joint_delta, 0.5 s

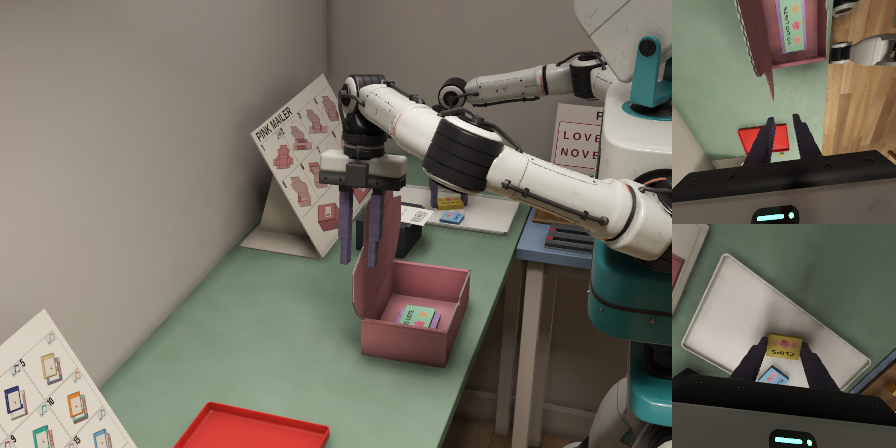R joints 76 69 -90 68 -90 76 -114, 465 -551 18, 0 0 -100, -92 -39 0, 60. L joints 117 23 -109 84 109 -96 -36, 496 164 236, -1 21 -98, -100 3 2, 33. Torso joints 353. Base. Camera 155 1489 969, 25 -86 -44, -96 -27 -1

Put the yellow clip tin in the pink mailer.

R597532485654491586583498 L501499500498501499499500 T499 B500500500
